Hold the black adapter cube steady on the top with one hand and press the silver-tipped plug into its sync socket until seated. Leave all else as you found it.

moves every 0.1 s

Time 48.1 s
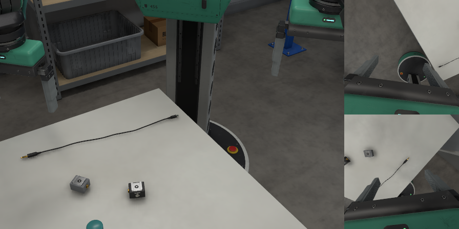C538 R431608397500600500402500522110e381575472 L563588393501600500402501521110e632573440

R500499501 L500499501
R504500500e503497497 L494502505e497498498
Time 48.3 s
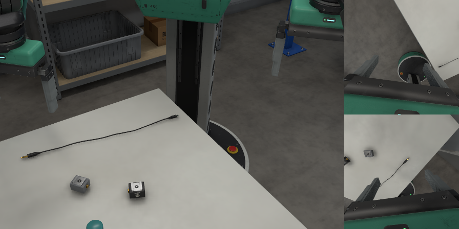C538 R431609397500600500402500522110e381575472 L563588393501600500402501521110e632573440

R512502499499500500500e505491495 L486507511e498495498
R520504497498499500500e509492491 L477511517500502500500e497490496
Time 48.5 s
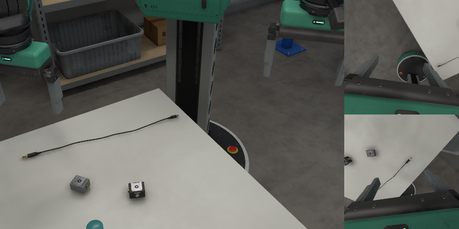C538 R435609396500600499402500522110e382573472 L559591395501600500402501521110e632572440

R527507495496498501491 L469516522500504500487
R532508492493497501500e509501493 L465519525500507500500e491480494
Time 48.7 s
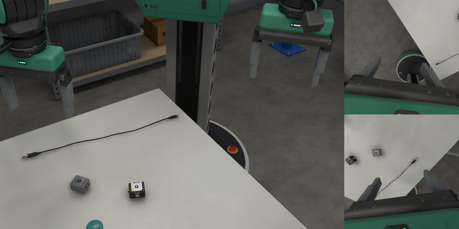C538 R441611395499600496402500520101e384572469 L551595400501600500403501526097e630570439

R535510490490495502487e514506488 L463521526501509500487e489479492
R535509490487495502500 L465519526501510500500e484494489
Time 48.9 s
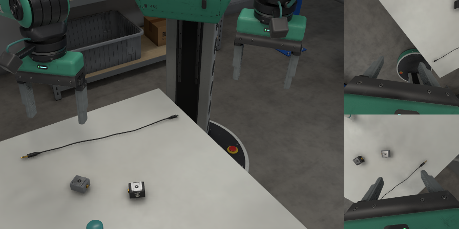C538 R449614392498599487401500516091e387573467 L543600406501600500405501532084e628565438

R536511490486494502490 L464522526501512501486
R535512489485493502500 L464522525500513501500
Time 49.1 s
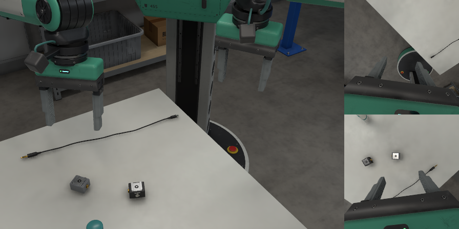C538 R457616390497597476401500511081e390575465 L535605411501600501409501541070e624566435

R535513488484493501487 L464523525500514500483
R534513488483493501500 L464524525501515500500
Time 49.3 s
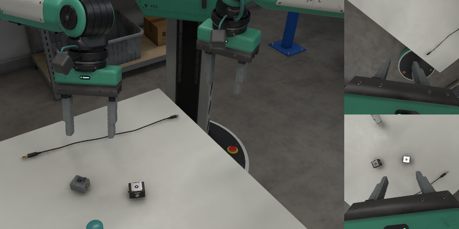C538 R465619387498593464400500506068e393577463 L527610416501600501414501551053e618568431

R533514488482492500488 L465524525501516500481
R531515487480492500500 L466526525500517500500
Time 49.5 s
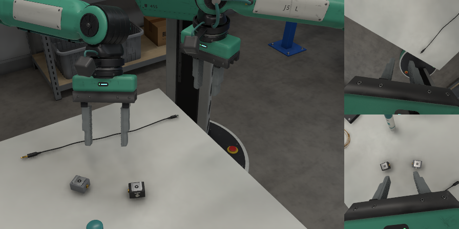C538 R472623384500587451400500500056e395580462 L519616421502600501421501562034e611571428

R528515487480492499500 L467527524500519500487e468513488
R523514489482492499500 L470527522501520500500e469512490
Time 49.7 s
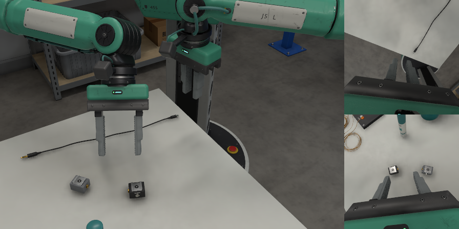C538 R478627381504579439400500494056e396584462 L512623426502600501432501573020e604574425

R518513491483492499500 L472529520501521500500
R513511493485494498500 L478527516501520500500
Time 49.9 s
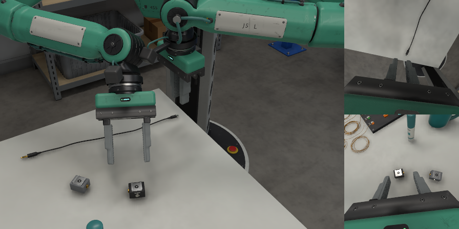C538 R481629379507573432401500489056e397587462 L507628429503600501441500581020e598577423

R510513494488495498500 L484525513500518500500
R507511494492496499500 L490521508500512500500
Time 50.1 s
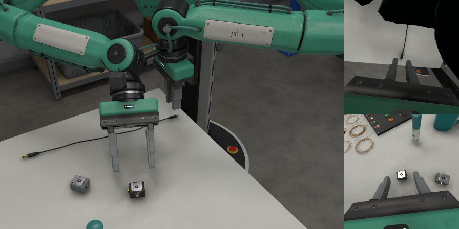C538 R484632377512566425401500485056e397591463 L503635432503600501455500589020e593580422

R504512496 L495518505500506500500
R502509498 L498513503
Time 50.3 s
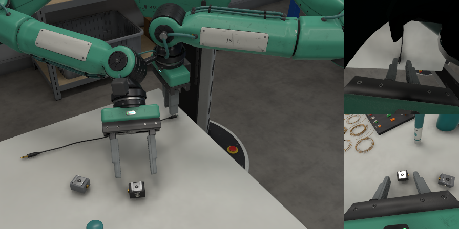C538 R485635376512564425401500484056e397594463 L502639433504600501458500591020e592583422

hold
hold
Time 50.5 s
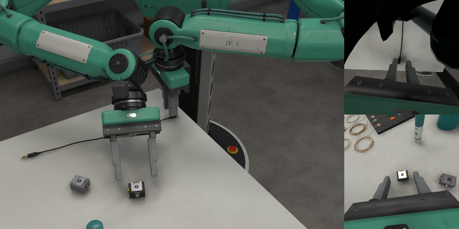C538 R485636376512564425401500484056e398594463 L502639433504600501458500591020e591584422

L500499501
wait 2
R500498501
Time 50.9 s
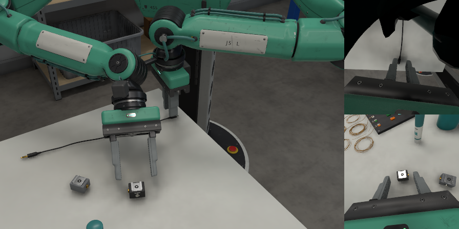C538 R485636376512565425401500484056e398594463 L502639433504600501458500591020e592584422

hold
L500498502
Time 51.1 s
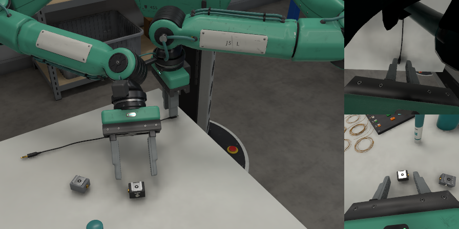C538 R485635376512564425401500484056e398594463 L502639433504600501458500591020e592584422

hold
L500499501
hold
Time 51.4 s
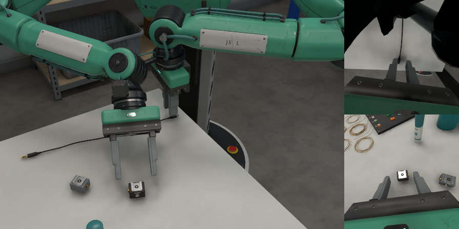C538 R485635376512565425401500484056e398594463 L502639433504600501458500591020e592584422

R500501500 L501501500
R500503498 L502503499
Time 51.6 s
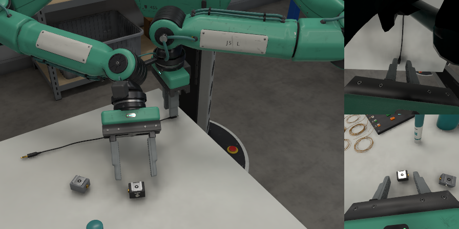C538 R485636376512565425401500484056e398594463 L502640433504600501458500591020e592584422

R500504497499500499500 L502503499
R500503498 L501502499500500501500
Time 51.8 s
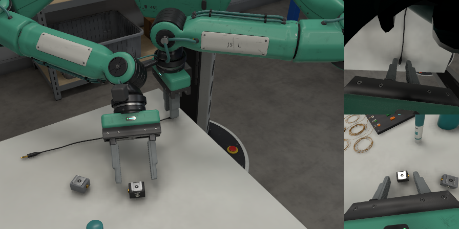C538 R485637375513564424401500484056e398595463 L502640432503600501458500591020e592584422

R499503498500501500491 L500502499
R500503498 L501502500
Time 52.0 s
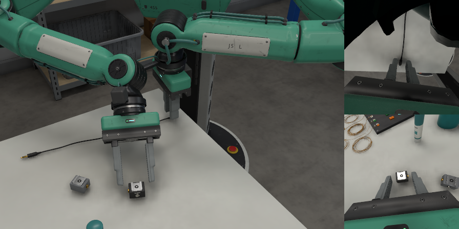C538 R485638374512564424401500484048e398596463 L502641432503600501458500591020e593585423

R500504498 L501502500
R500504498500500500495 L501502500
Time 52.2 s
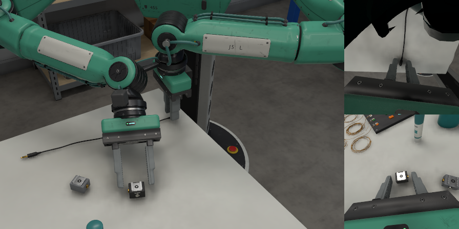C538 R485639373512564424401500485042e399596463 L503642432503600501458500591020e593585423

R500503498 L500502500
R500503498 L500502501
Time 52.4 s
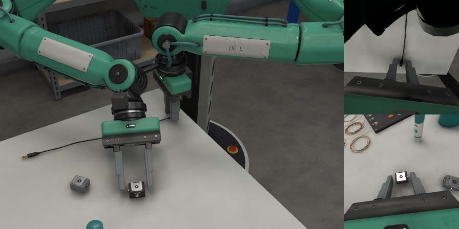C538 R485640373512564424401500485042e399596463 L503642432503600501458500591020e593585423

R501503498 L500502501
R501502499 L500502501
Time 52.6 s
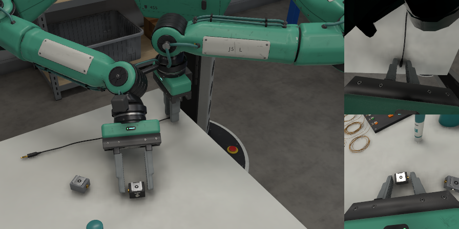C538 R485641372512564424401500485042e400597463 L503643432503600501458500591020e593586423

R500500501 L500502501
L500502501
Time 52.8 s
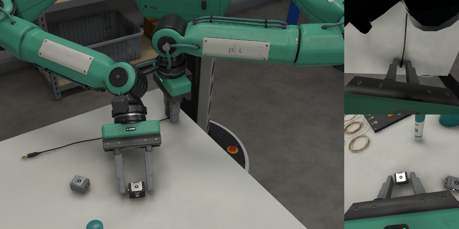C538 R485641372512564424401500485042e400597463 L503644432503600501458500591020e593586423

L500502501
L500502501
L500499501
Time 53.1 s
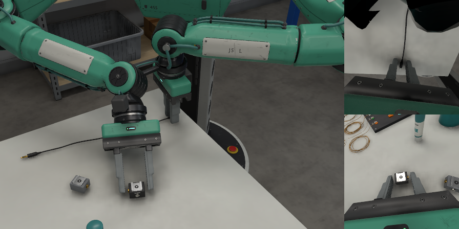C538 R485641372512564424401500485042e400597463 L503644432503600501458500591021e593586423

hold
hold
hold
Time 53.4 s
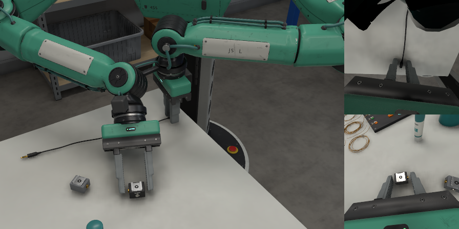C538 R485641372512564424401500485042e400597463 L503644432503600501458500591020e593586423

hold
hold
R500499501500500500460 L500499501500500500480
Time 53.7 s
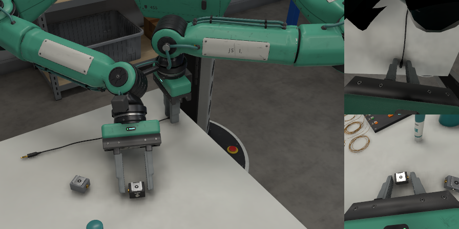C538 R485641372512564424401500485042e400597463 L503644432503600501458500591020e593586423

R500499501500500500460
R500499501500500500490
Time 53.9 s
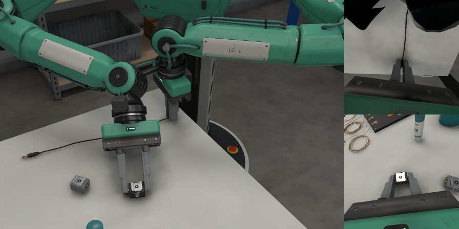C538 R485641372512564424401500485031e400597463 L502644432503600501458500591006e593586423

R500499501500500500490
R500499501500500500490
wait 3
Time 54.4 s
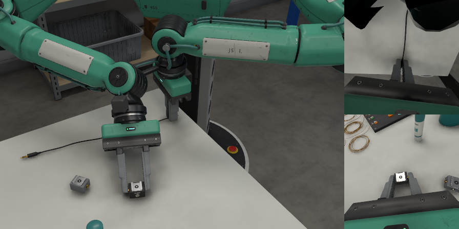C538 R485641372512564424401500485032e400597463 L502644432503600501458500591006e593586423

R500500501 L507495491
L514491480
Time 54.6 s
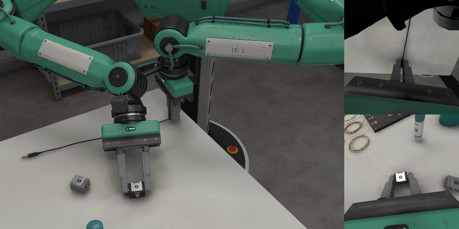C538 R485641372512564424401500485032e400597463 L505642429503600501458500591006e594586423

L520488470500497500500
R500501501 L521487462500492500500
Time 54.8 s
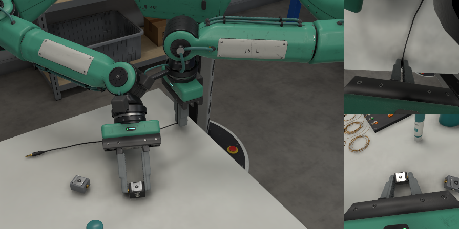C538 R485641372512564424401500485032e400597463 L509640421503600502455500589006e599584424

L518488460500486500500
L515491461500481500500
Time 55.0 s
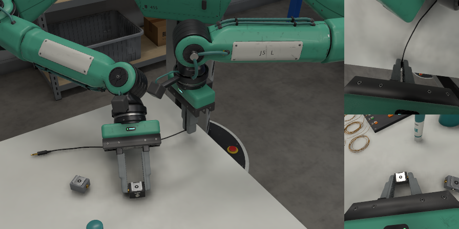C538 R485641372512564424401500485032e400597463 L513638412502600502444499583006e603582425

L511492460499479500500
L508493460499478499500e499495499
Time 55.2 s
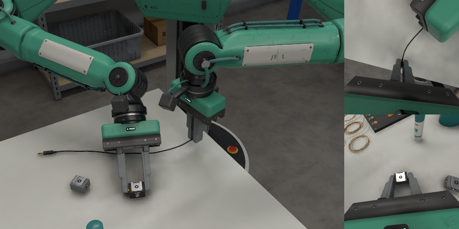C538 R485641372512564424401500485032e400597463 L516636403502600503431499572006e604582426

L504494460500477499500e493494497
L501495460500477500500e489497496
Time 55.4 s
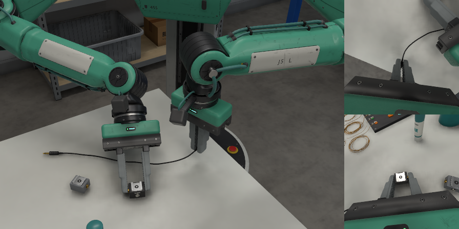C538 R485641372512564424401500485032e400597463 L517635394502600504419499558006e603580425

L497497462499478500500e484500495
L493498464499478500500e480499494
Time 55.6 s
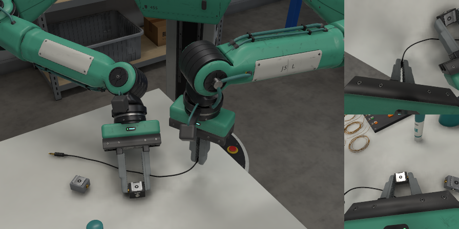C538 R485641372512564424401500485032e400597463 L516635385501600504410500544006e600580424

L488499466499477500500
L484500468499477500500
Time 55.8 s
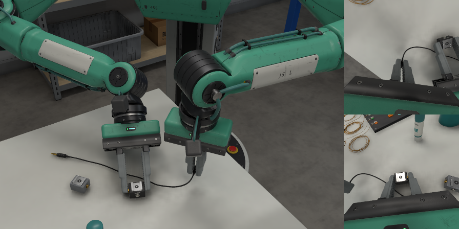C538 R485641372512564424401500485032e400597463 L514635378501600504404500527006e595580423

L479501471499477500500
L474502474500478500500
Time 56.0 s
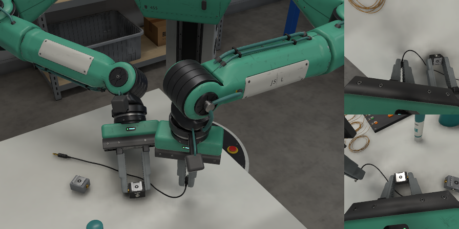C538 R485641372512564424401500485032e400597463 L509635371500600504400500509006e588580421

L469503479500479500500
L465504484499482500500
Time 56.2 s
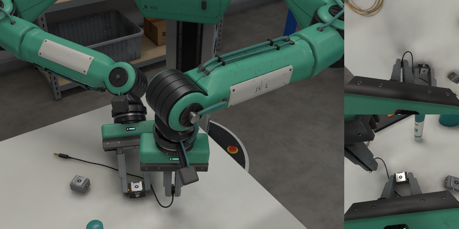C538 R485641372512564424401500485032e400597463 L502636366500600505400500494006e579581420

L463504489499488500500
L464503493499494500500
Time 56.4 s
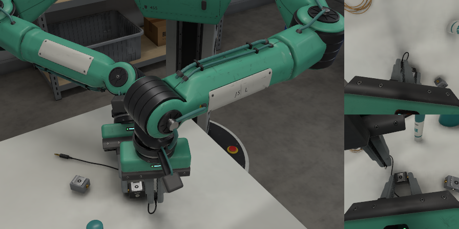C538 R485641372512564424401500485032e400597463 L494637364499600504401500486006e570581420

L470503497499497500500e462498502
L478502500
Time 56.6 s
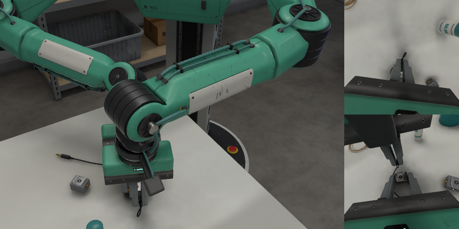C538 R485641372512564424401500485032e400597463 L488638363500600504401500484006e562581420

L488500501
hold
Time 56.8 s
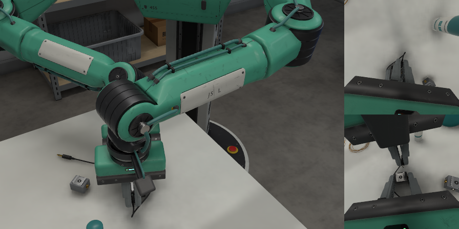C538 R485641372512564424401500485032e400597463 L486638363499600504401500484006e558580420

hold
hold
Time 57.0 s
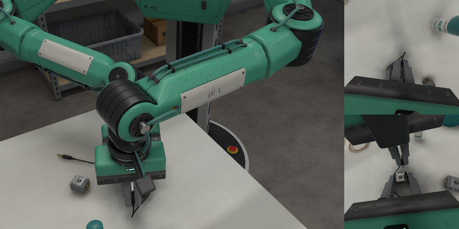C538 R485641372512564424401500485032e400597463 L486638363499600504401500484006e558580420

hold
hold
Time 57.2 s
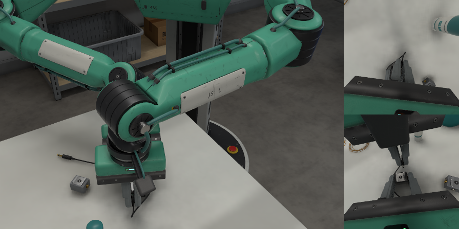C538 R485641372512564424401500485032e400597463 L486638363499600504401500484006e558580420

L500499502
hold
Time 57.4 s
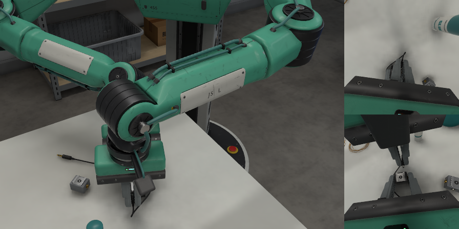C538 R485641372512564424401500485032e400597463 L486638363499600504401500484006e558581420

hold
hold
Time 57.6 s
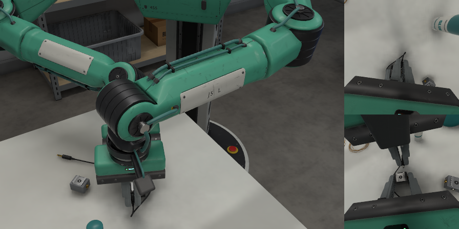C538 R485641372512564424401500485032e400597463 L486638363499600504401500484006e558581420

hold
hold
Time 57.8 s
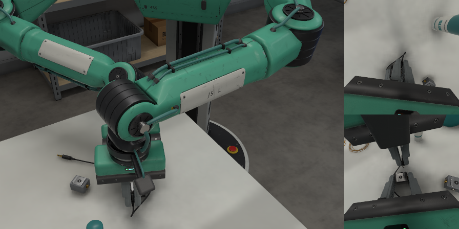C538 R485641372512564424401500485032e400597463 L486638363499600504401500484006e558581420

hold
hold
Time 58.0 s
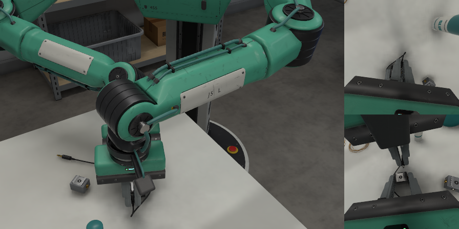C538 R485641372512564424401500485032e400597463 L486638363499600504401500484006e558581420

hold
hold
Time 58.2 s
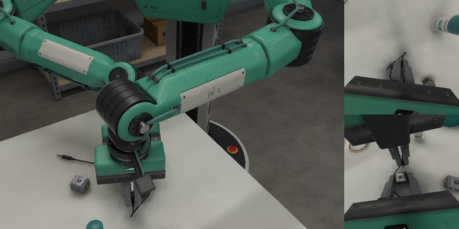C538 R485641372512564424401500485032e400597463 L486638363499600504401500484006e558581420

hold
hold
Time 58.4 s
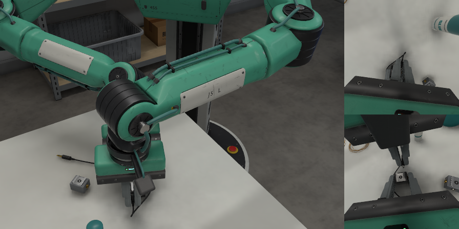C538 R485641372512564424401500485032e400597463 L486638363499600504401500484006e558581420

hold
hold
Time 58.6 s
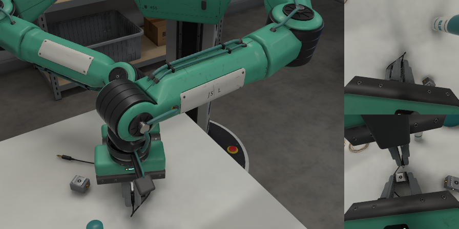C538 R485641372512564424401500485032e400597463 L486638363499600504401500484006e558581420

hold
hold
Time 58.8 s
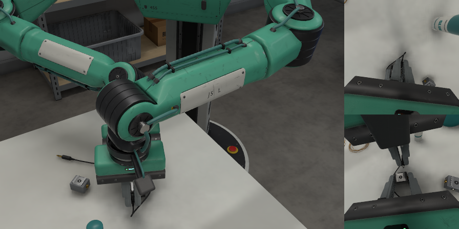C538 R485641372512564424401500485032e400597463 L486638363499600504401500484006e558581420

hold
hold
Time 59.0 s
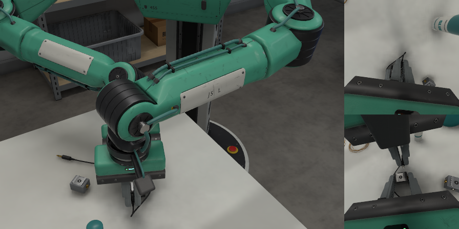C538 R485641372512564424401500485032e400597463 L486638363499600504401500484006e558581420

hold
hold
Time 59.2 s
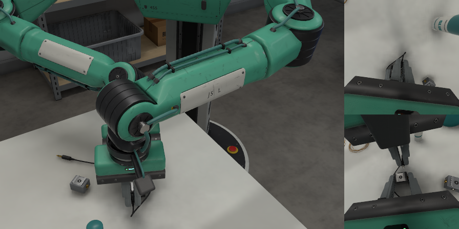C538 R485641372512564424401500485032e400597463 L486638363499600504401500484006e558581420

hold
hold
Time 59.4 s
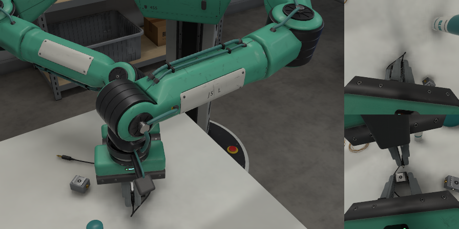C538 R485641372512564424401500485032e400597463 L486638363499600504401500484006e558581420

hold
hold
